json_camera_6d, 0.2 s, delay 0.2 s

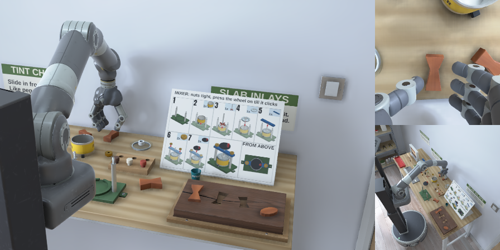R -323 -1 1905, -5 89 46, -94 -19 27, 42, tips 0 -34 176, 30 31 178, 0 32 178, -30 32 178. Base. Camera 833, 3 -92 -40
{"arm": {"position": [-0.323, -0.001, 1.905], "rotation": [-0.329, 0.422, -0.845, -0.943, -0.190, 0.272], "gripper": 0.042, "thumb": [0.000, -0.034, 0.176], "index": [0.030, 0.031, 0.178], "middle": [0.000, 0.032, 0.178], "ring": [-0.030, 0.032, 0.178]}, "base": [0.000, 0.000, 0.000]}

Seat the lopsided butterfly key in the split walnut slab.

{"arm": {"position": [-0.321, 0.005, 1.907], "rotation": [-0.330, 0.424, -0.844, -0.943, -0.191, 0.273], "gripper": 0.038, "thumb": [0.000, -0.030, 0.175], "index": [0.030, 0.030, 0.177], "middle": [0.000, 0.030, 0.178], "ring": [-0.030, 0.030, 0.178]}, "base": [0.000, 0.000, 0.000]}
